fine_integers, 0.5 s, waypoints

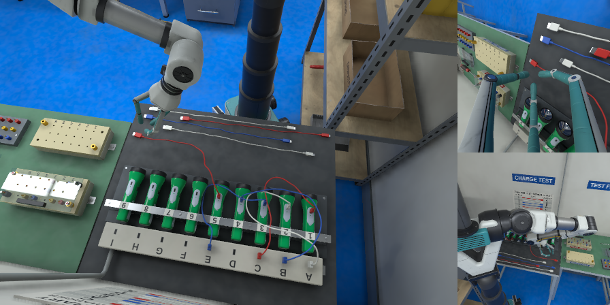R 179 -498 889, -16 -51 -84, 65 58 -48, 24, tips 0 -18 200, 17 9 200, -16 9 200. Base. Camera 668 -429 1594, -39 16 -91, 40 92 0
17902,-49782,88907,11155,27552,-8684,2446,0,-1850,19988,1657,936,19961,-1591,915,19999,0,0,0

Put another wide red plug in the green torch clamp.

15245,-52446,85310,8629,29247,-11925,2437,0,-1855,19985,1609,883,19961,-1516,853,20000,1,-4,2
